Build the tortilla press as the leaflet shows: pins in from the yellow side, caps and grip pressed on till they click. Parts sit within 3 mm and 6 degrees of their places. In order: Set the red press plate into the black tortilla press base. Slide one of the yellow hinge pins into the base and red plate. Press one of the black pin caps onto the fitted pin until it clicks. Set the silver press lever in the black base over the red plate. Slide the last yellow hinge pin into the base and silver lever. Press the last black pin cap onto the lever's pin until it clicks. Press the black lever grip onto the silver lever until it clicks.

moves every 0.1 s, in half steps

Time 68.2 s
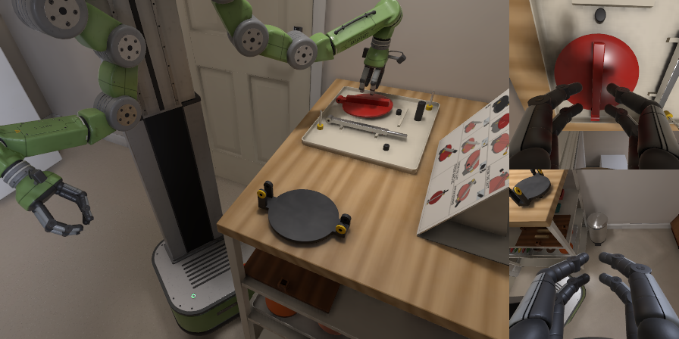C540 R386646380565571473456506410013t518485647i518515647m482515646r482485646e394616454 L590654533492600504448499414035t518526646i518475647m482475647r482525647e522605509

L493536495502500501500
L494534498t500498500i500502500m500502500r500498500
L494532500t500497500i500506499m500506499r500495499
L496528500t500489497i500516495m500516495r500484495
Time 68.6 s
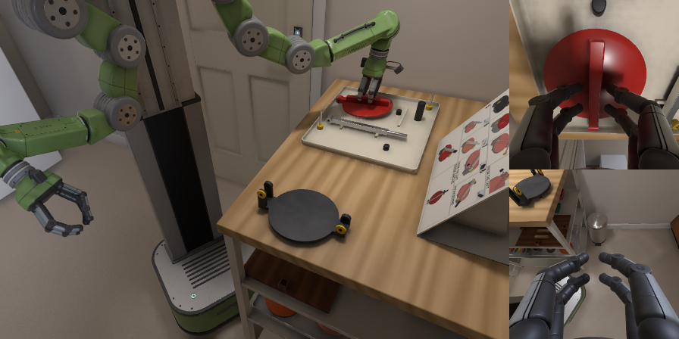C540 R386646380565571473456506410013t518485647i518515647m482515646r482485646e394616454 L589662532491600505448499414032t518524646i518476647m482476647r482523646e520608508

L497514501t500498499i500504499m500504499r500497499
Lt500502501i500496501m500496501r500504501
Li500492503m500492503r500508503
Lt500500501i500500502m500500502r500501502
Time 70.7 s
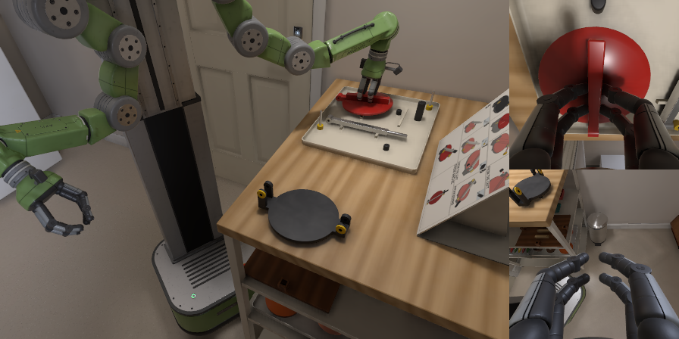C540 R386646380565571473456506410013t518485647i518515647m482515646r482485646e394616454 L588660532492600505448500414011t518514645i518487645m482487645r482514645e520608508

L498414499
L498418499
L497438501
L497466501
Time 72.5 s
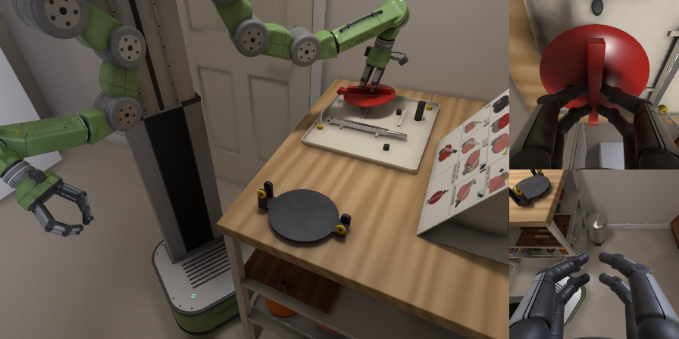C540 R386646380565571473456506410013t518485647i518515647m482515646r482485646e394616454 L589653532483598510448500414011t518514645i518487645m482489644r482511645e525602507

L501538498507500509500
L498526499
L496516500
L493518501t500479490i500530484m500528484r500472484
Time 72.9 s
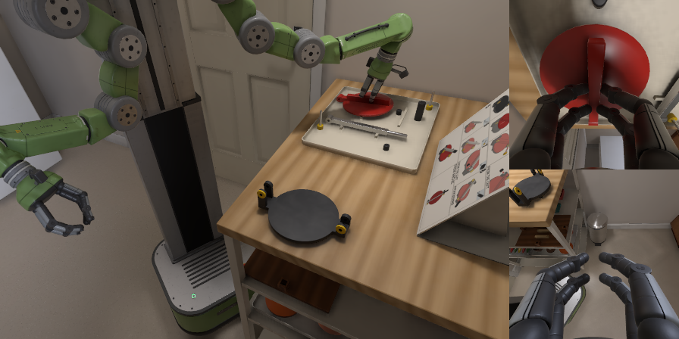C540 R386646380565571473456506410013t518485647i518515647m482515646r482485646e394616454 L589661532479597513449500414011t518514645i518487645m482489644r482511645e527603506

L496510500t500493497i500511496m500510496r500490496
Lt500501500i500499500m500499500r500501500
Lt500501500i500499500m500498500
Lt500502500i500499500r500503500
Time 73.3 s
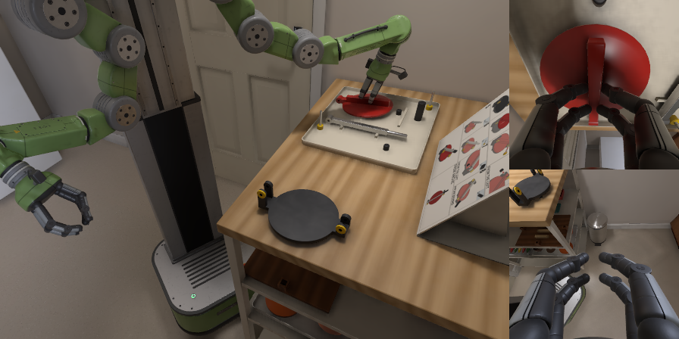C540 R386646380565571473456506410013t518485647i518515647m482515646r482485646e394616454 L589662532479597513448501414016t518516645i518485646m482489644r482512644e527603506

Lt500502500i500499500m500496501r500504501
Lt500506500i500494500m500491501r500509501
Lt500507500i500493500m500489501r500512502
Lt500505501i500494501m500492501r500512502
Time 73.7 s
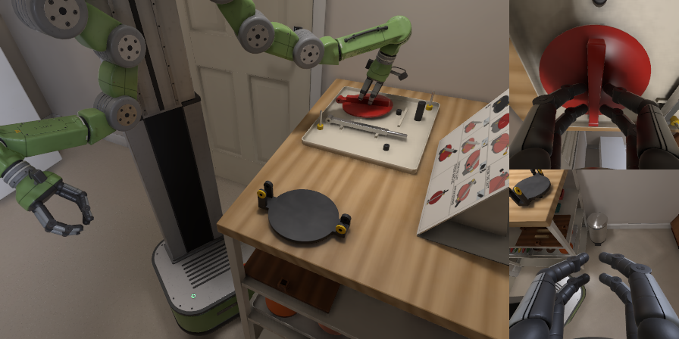C540 R386646380565571473456506410013t518485647i518515647m482515646r482485646e394616454 L589662532479597513449500414026t518522646i518480646m482481645r482519645e527603506

Li500496501m500495501r500505501
hold
hold
L497500501498500495500
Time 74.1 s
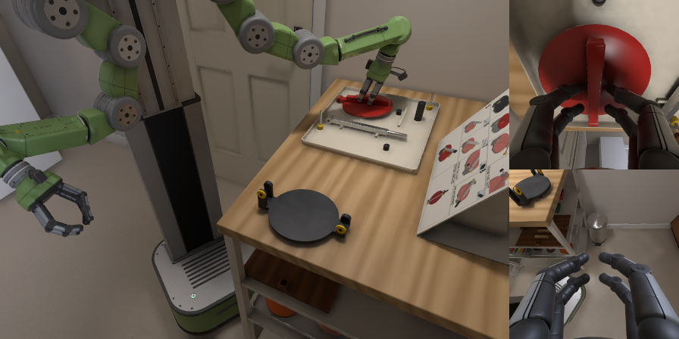C540 R386646380565571473456506410013t518485647i518515647m482515646r482485646e394616454 L589662532479597513448500414031t518524647i518477647m482477646r482525646e527603506

L495502502495500491500
L495502502494500489500
L495502502492500488500
L494502500492500488500
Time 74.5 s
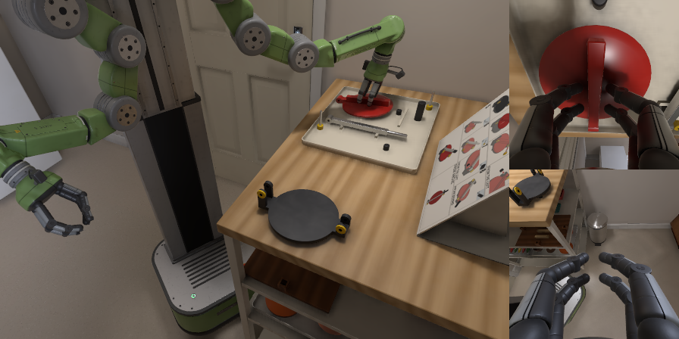C540 R386646380565571473456506410013t518485647i518515647m482515646r482485646e394616454 L589663532487599508448500414032t518524647i518477647m482477646r482524646e522607507

L496502500493500491500
L497500501496500494500
hold
Li500499500
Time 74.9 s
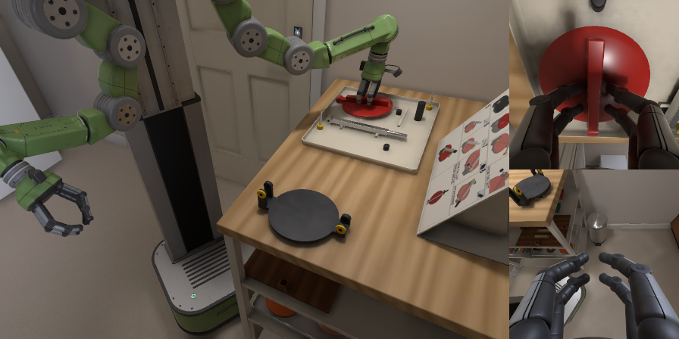C540 R386646380565571473456506410013t518485647i518515647m482515646r482485646e394616454 L588664532492600505449500414031t518524647i518477647m482477646r482524646e520608507

Lt500497500i500502500m500502500r500498500
Lt500492500i500508500m500507500r500492500
Lt500488500i500512500m500511500r500489500
Lt500490500i500511500m500511500r500489500
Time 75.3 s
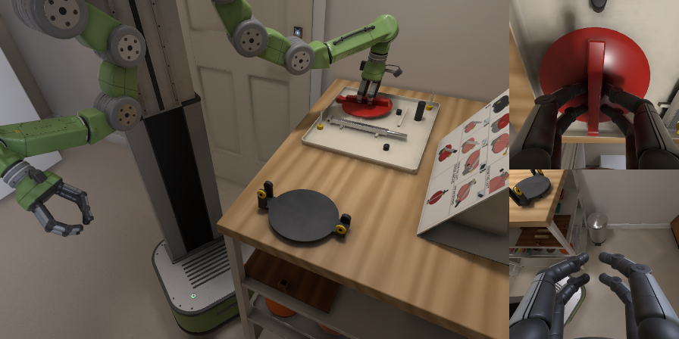C540 R386646380565571473456506410013t518485647i518515647m482515646r482485646e394616454 L588664532492600505448500414015t518516647i518484647m482484646r482517646e520608507

Lt500500499i500505500m500504500r500495500
Lt500494497i500508496m500507497r500493497
Lt500482492i500524488m500523489r500477489
Lt500472486i500537477m500536478r500464478
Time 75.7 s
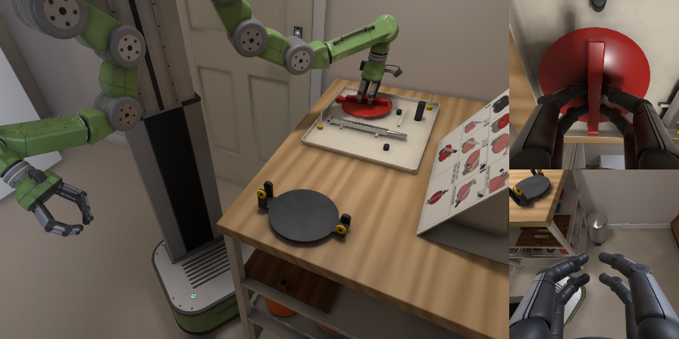C540 R386646380565571473456506410013t518485647i518515647m482515646r482485646e394616454 L588664532491599505448500414012t518514646i518486646m482486646r482514646e520608507

Lt500469482i500541472m500540473r500460473
hold
Lr500461475
Lt500471483i500541473
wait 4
L500498500
hold
hold
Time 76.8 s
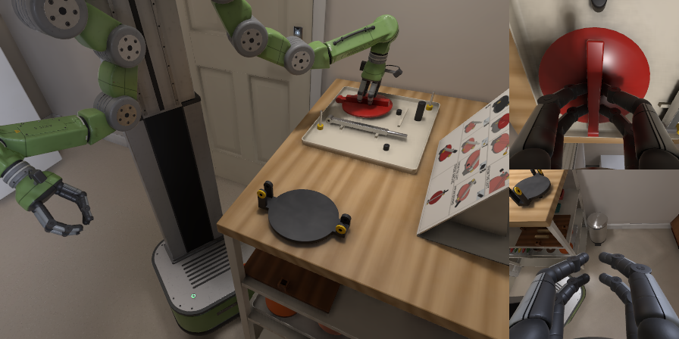C540 R386646380565571473456506410013t518485647i518515647m482515646r482485646e394616454 L588664532492600505449500414011t518513646i518486646m482486646r482513646e520608507

L500482500
L498462499
L499432502
L498410499
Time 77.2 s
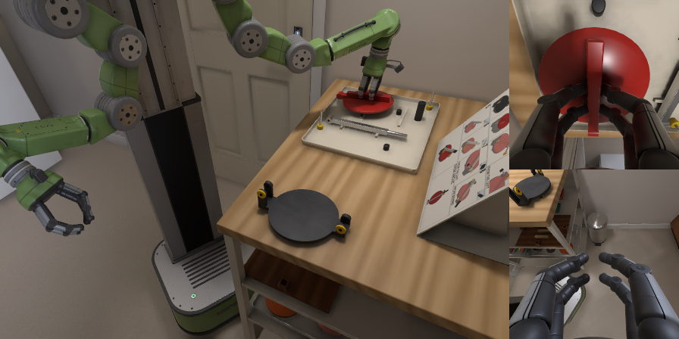C540 R387646380565571473456506410013t518485647i518515647m482515646r482485646e394616454 L589658532491599505448500414011t519513646i518486646m482486646r482513646e520606507

L497416501
L497438501
L497466501
hold
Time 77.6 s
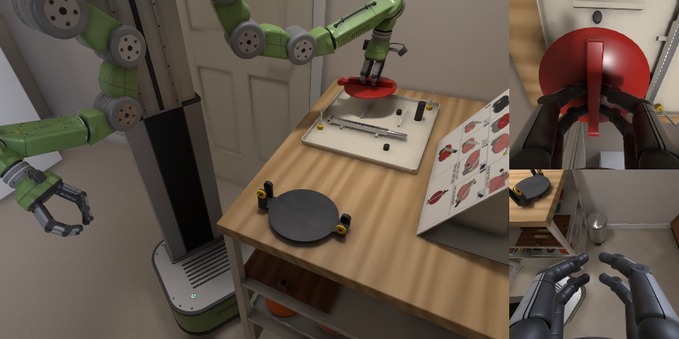C540 R386646380565571473456506410013t518485647i518515647m482515646r482485646e394616454 L589645532492600505449500414011t519513646i518486646m482486646r482513646e522600508

L498492499
hold
hold
L484492481498514499500
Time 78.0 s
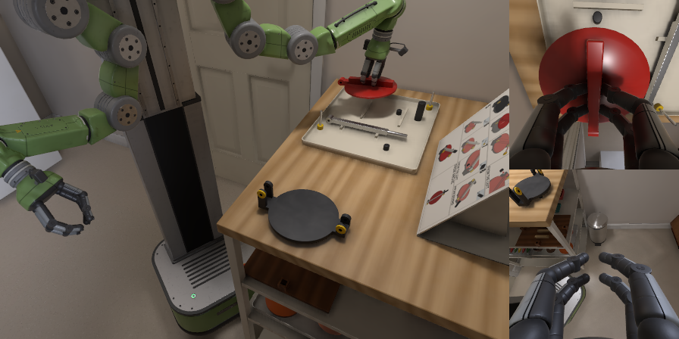C540 R386646380565571473456506410013t518485647i518515647m482515646r482485646e394616454 L589645532491599505448500414011t519513646i518486646m482486646r482513646e522600508

L472492458496530498500
Re501502503 L460494434494544498500e455508468
L451494419494554498500
L447494413494558500500
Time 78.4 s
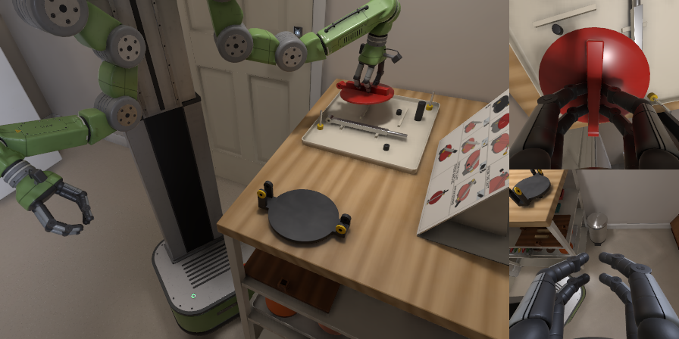C540 R386646380565571473456506410013t518485647i518515647m482515646r482485646e394616454 L581645519495600504424499435011t519513646i518486646m482486646r482513646e512603501

L449494414494560500500
L452494413494560498500
L454496412494560498500
L462496409494562498500
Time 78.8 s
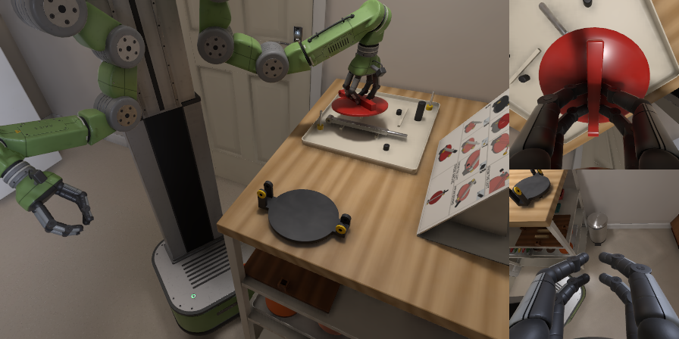C540 R386646380565571473456506410013t518485647i518515647m482515646r482485646e394616454 L571645499498600502403499475011t519513646i518486646m482486646r482513646e499607494

L472496404494564498500
L480496401494562498500
L485496401497560497500
L487494401497558497500
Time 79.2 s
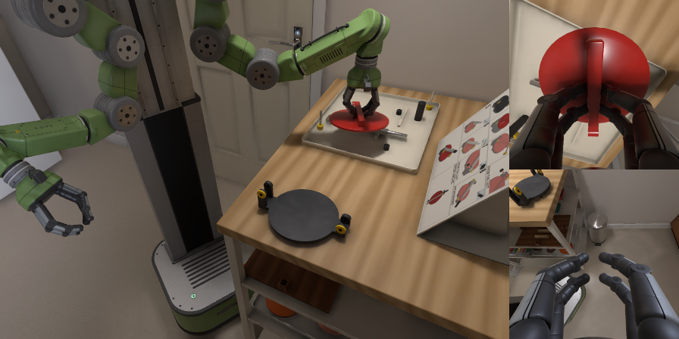C540 R386646380565571473456506410013t518485647i518515647m482515646r482485646e394616454 L567646477501600500402501522011t519513646i518486646m482486646r482513646e495610489

L482494402495556496500
L477494404496554494500
L470496405498552495500
L465494407498552495500
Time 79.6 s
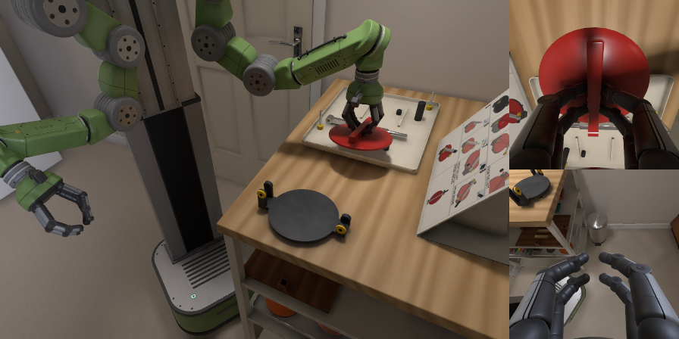C540 R386646380565571473456506410013t518485647i518515647m482515646r482485646e394616454 L563646456504600498420504560011t519513646i518486646m482486646r482513646e493612483

L460492408498550495500
L455494410500550496500
L451494415500550494500
L446494417500550494500
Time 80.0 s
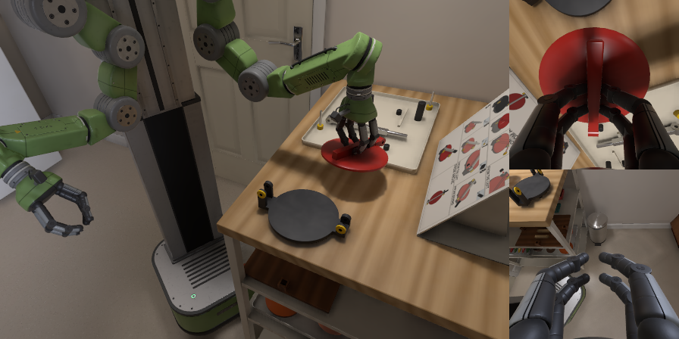C540 R386646380565571473456506410013t518485647i518515647m482515646r482485646e394616454 L553646435507600496449506586011t519513646i518486646m482486646r482513646e491614478

L440494419500550494500
L436494424500550496500
L432494429500552494500
L429494432500554494500
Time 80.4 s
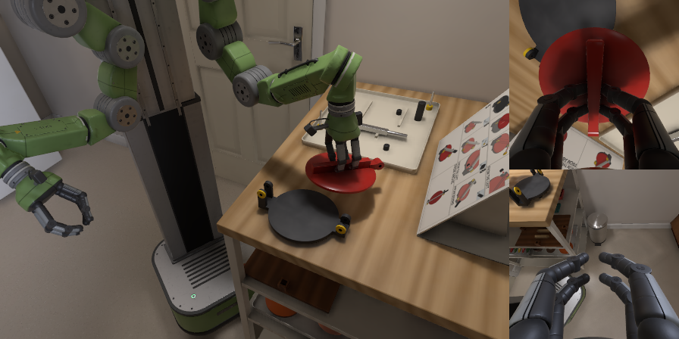C540 R386646380565571473456506410013t518485647i518515647m482515646r482485646e394616454 L540646418510599495487507599011t519513646i518486646m482486646r482513646e487615474

L424494434501556492500
L421494439503560493500
L421496446503560493500
L428506455503554493500
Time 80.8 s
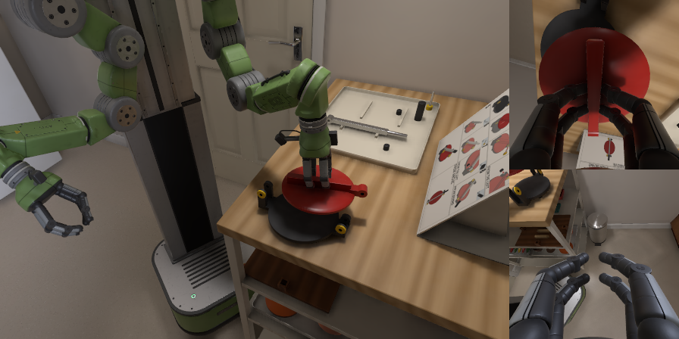C540 R386646379565571473456506410013t518485647i518515647m482515646r482485646e394616454 L523646404513599492532504595011t519513646i518486646m482486646r482513646e482617470

L442518467503544493500
L466528484502526496500
L486530497500510500500
L497516501
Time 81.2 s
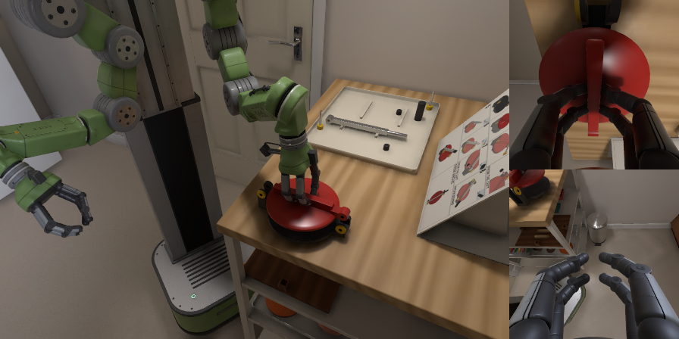C540 R386646379565571473456506410013t518485647i518515647m482515646r482485646e394616454 L515653398514599491552500585011t519513646i518486646m482486646r482513646e479620470

L501500503498500499500
hold
L498494504
hold
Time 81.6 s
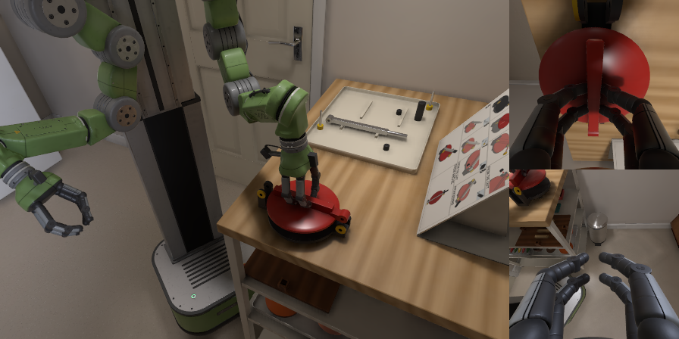C540 R386646380565571473456506410013t518485647i518515647m482515646r482485646e394616454 L515654398514598491552501585011t519513646i518486646m482486646r482513646e479621471

hold
L498494504
hold
L498494504
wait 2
L500502504
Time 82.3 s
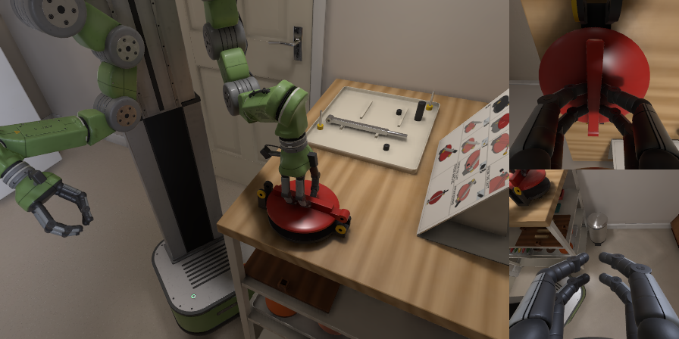C540 R386646379565571473456506410013t518485647i518515647m482515646r482485646e394616454 L515654399514598490552501585011t519513646i518486646m482486646r482513646e479621471

L504510506500498500500
L502514505
L501514503
L499514502t500472484i500541472m500540473r500461474
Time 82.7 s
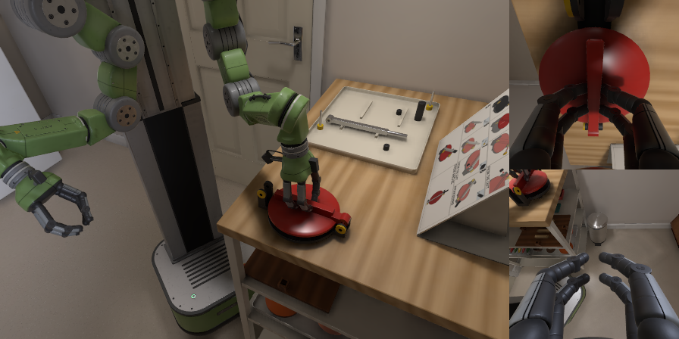C540 R386646379565571473456506410013t518485647i518515647m482515646r482485646e394616454 L516659399514599491551500586011t519513646i518486646m482486646r482513646e479622472

L497512501
L497510503
L498508504
hold
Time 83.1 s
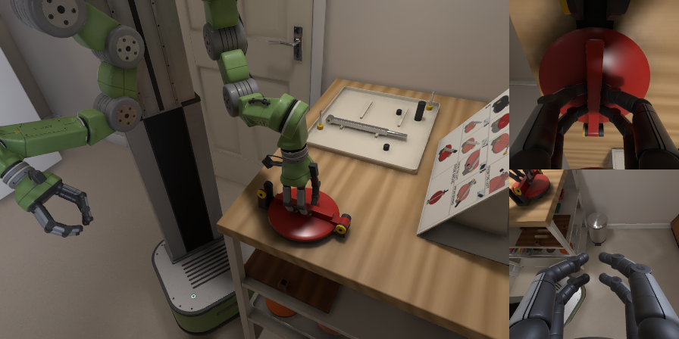C540 R386646380565571473456506410013t518485647i518515647m482515646r482485646e394616454 L516662399514599491551501586011t519513646i518486646m482486646r482513646e478623473

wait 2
L498502504t500485494i500523489m500523490r500478490
Lt500499500i500501500m500501500r500499500
Lt500501500i500499500m500499500r500501500
L499502502t500501500i500499500m500499500r500501500
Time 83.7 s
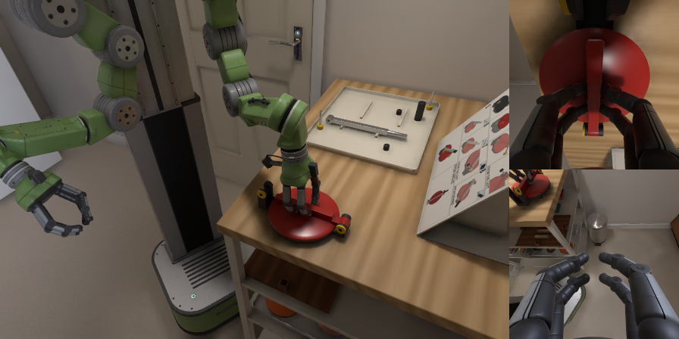C540 R386646380565571473456506410013t518485647i518515647m482515646r482485646e394616454 L516662399515598491551501586015t519515646i518484647m482484646r482516646e478623473

Lt500502499i500499499m500499499r500501499
Lt500502500i500498500m500498500r500502500
Lt500508500i500493500m500493500r500507500
Lt500509500i500491500r500507500
Lt500509500i500491500r500505500
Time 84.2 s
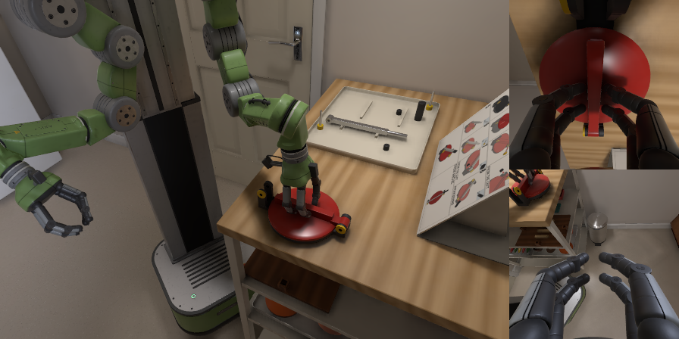C540 R386646380565571473456506410013t518485647i518515647m482515646r482485646e394616454 L516662399514599491551501586026t519521646i518479646m482479646r482521646e478623473

Lt500507501i500493501
Lt500503501i500498501m500501500r500499500
Lt500494499i500509498m500509498r500491498
Lt500485496i500521493m500520493r500481493
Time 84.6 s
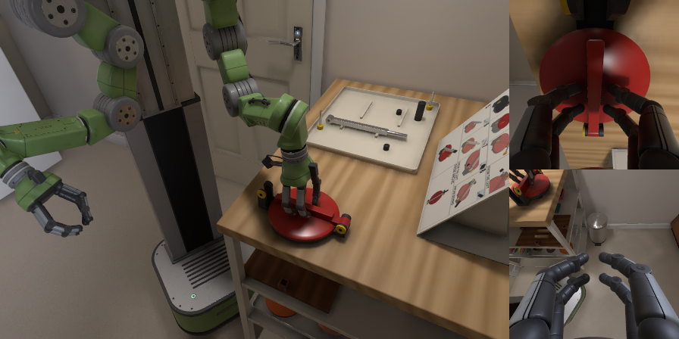C540 R386646380565571473456506410013t518485647i518515647m482515646r482485646e394616454 L516662399514599491551501586033t519525646i518476646m482479646r482521646e478623473

Lt500479492i500530487m500528487r500473488
Lt500504502i500493503m500491502r500509503
Lt500510503i500488504m500488503r500511503
Lt500510503i500487504m500486503r500512503
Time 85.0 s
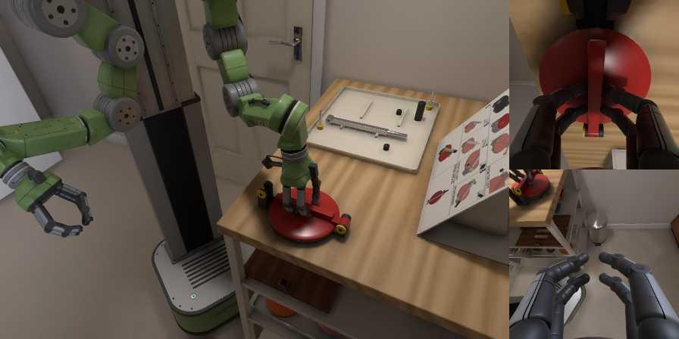C540 R386646379565571473456506410013t518485647i518515647m482515646r482485646e394616454 L516662399515599491551501586023t519520645i518481646m482481645r482520646e478623473

L498488504t500507502i500492502m500494501r500506501
L501468503m500500501r500501500
L517450507498498499500t500496500i500505500m500507500r500495500
L545444516496496498500t500494500m500505500
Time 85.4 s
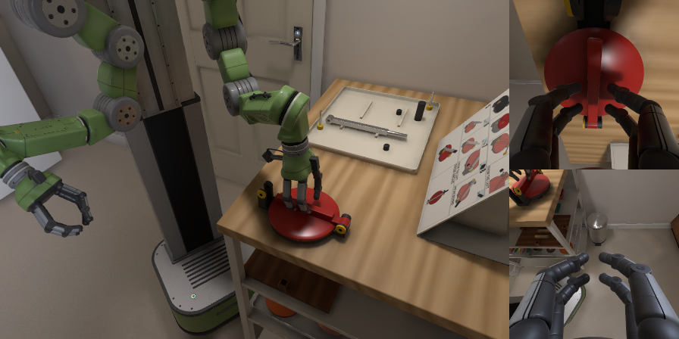C540 R386646379565571473456506410013t518485647i518515647m482515646r482485646e394616454 L517656400515598490551501586035t519525647i518475647m482476647r482525647e479621472

L573450528494494498500t500494499i500507499m500506499r500495500
L594466541494492498500t500494500i500506500m500506500r500495500
L600480552495492496500t500495500i500505500r500495500
L598486560497492497500t500493498i500510497m500509497r500490497
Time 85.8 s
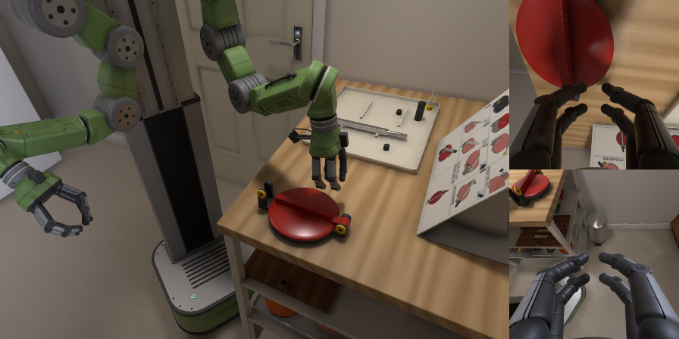C540 R386646380565571473456506410013t518485647i518515647m482515646r482485646e394616454 L536648408517598487546504589019t519517647i518482647m482483647r482518647e485619472

L593490569497490497500t500482492i500526488m500525488r500474488
Re500498500 L588492575498490495500t500500501i500499500m500499500r500500501e526508515
L581494581500490496500t500505502i500492503r500507503
L574498587502490496500t500507503r500509504
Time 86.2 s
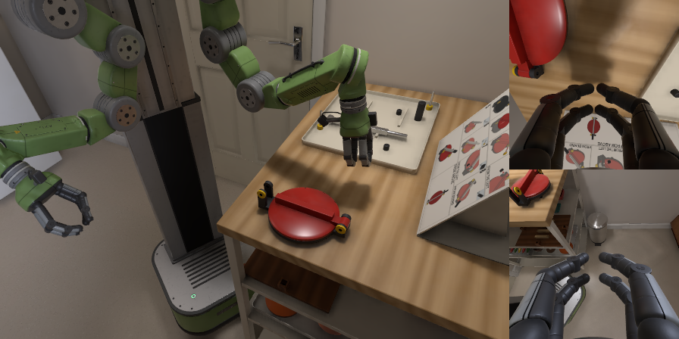C540 R386646380565571473456506410013t518485647i518515647m482515646r482485646e394616454 L556647424519597487540505592007t519513646i518489645m482489645r482511645e491620476

L570498592502490494500
L567498595502490494500
L562496597502490494500
L556498601502488494500
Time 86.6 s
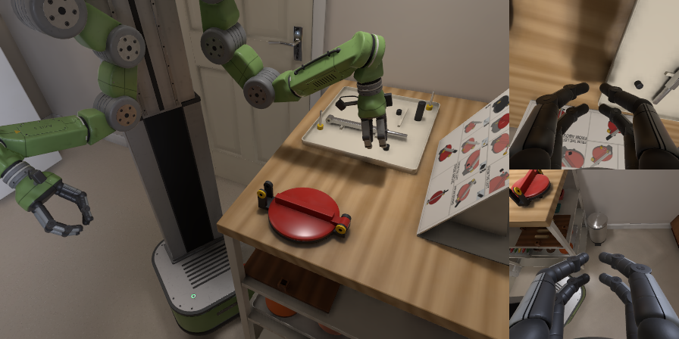C540 R386646380565571473456506410013t518485647i518515647m482515646r482485646e394616454 L571646444523597489533503594015t519515647i518485646m482485646r482515647e495620481

L553498602502488494500
L556496599503488493500
L562496595504488491500
L571498590503488493500
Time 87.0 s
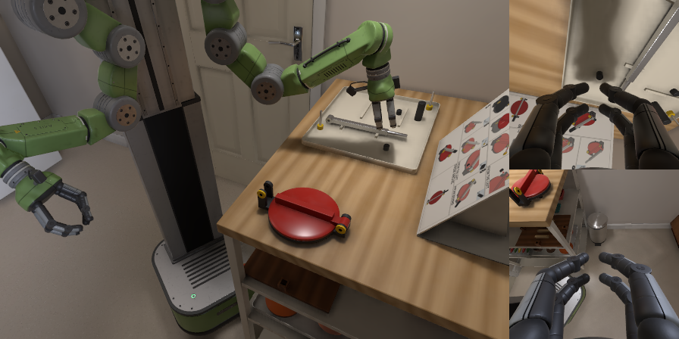C540 R386646380565571473456506410013t518485647i518515647m482515646r482485646e394616454 L585646466528596493525500597015t519515647i518485646m482484646r482515647e500620486

L575498585505486493500
L579498582504486491500
L581496581502488490500
L581496581502488490500
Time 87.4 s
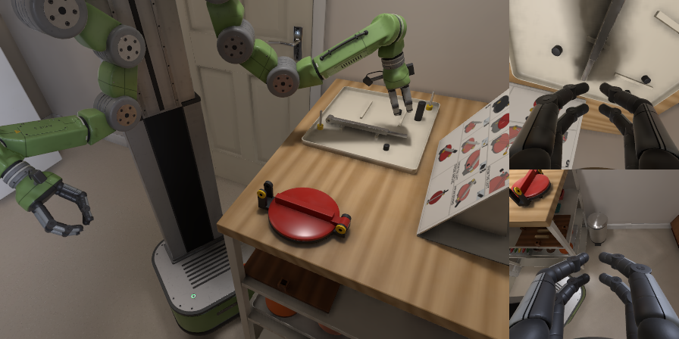C540 R386646380565571473456506410013t518485647i518515647m482515646r482485646e394616454 L603646485533594497515498599015t519515647i518485646m482484646r482515647e511616491

L579496580502488490500
L579498580501490487500
L580502579501490487500
L578506578498490488500
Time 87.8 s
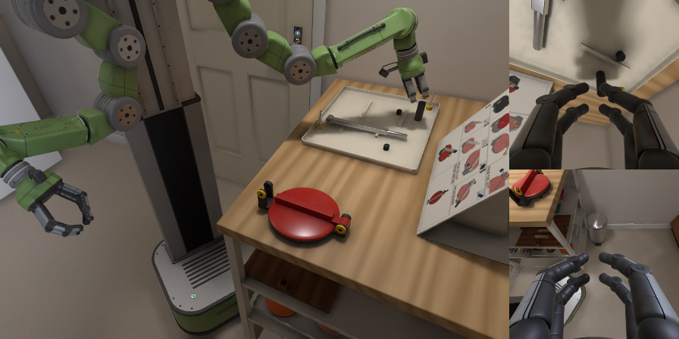C540 R386646380565571473456506410013t518485647i518515647m482515646r482485646e394616454 L621646503540592500507497600015t519515647i518485646m482484646r482515647e522610497

L576510577496490488500
L573512574496490488500
L561512562498492488500
L541508543498496490500
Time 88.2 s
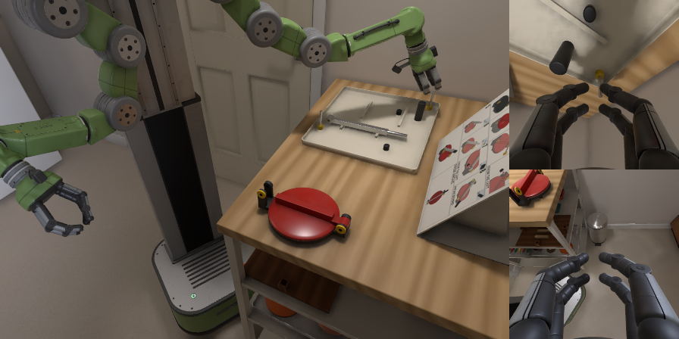C540 R386646380565571473456506410013t518485647i518515647m482515646r482485646e394616454 L637649519546589501500499600015t519515647i518485646m482484646r482515647e533601505

L523504523499498493500
L508500506
hold
hold
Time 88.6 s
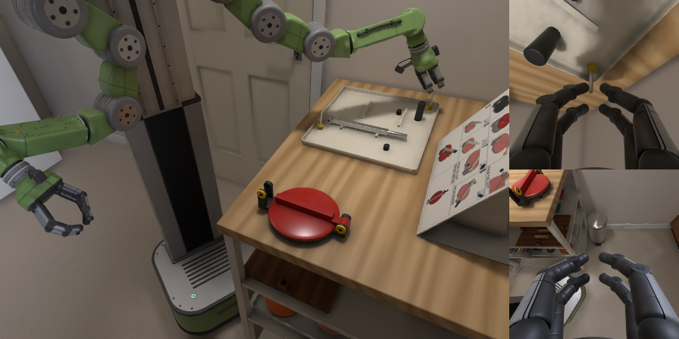C540 R386646380565571473456506410013t518485647i518515647m482515646r482485646e394616454 L641650523548587500499500600015t519515647i518485646m482484646r482515647e535599507

hold
hold
hold
L498498499
hold
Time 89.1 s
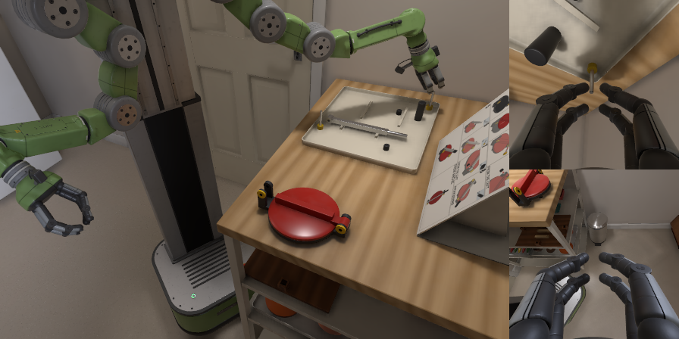C540 R386646380565571473456506410013t518485647i518515647m482515646r482485646e394616454 L641650522549587500499500600015t519515647i518485646m482484646r482515647e535599506

L496496498
hold
hold
L496514500500506500500
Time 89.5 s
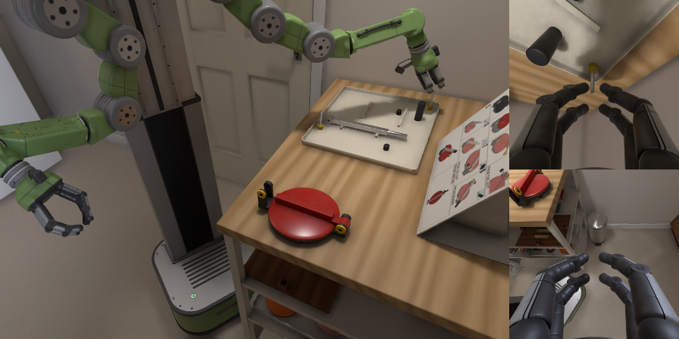C540 R386646380565571473456506410013t518485647i518515647m482515646r482485646e394616454 L641650522549587500500500600015t519515647i518485646m482484646r482515647e535599506

L491532501500512500500
L489540500500514500500
L490544498499516502500
L492540499500512500500
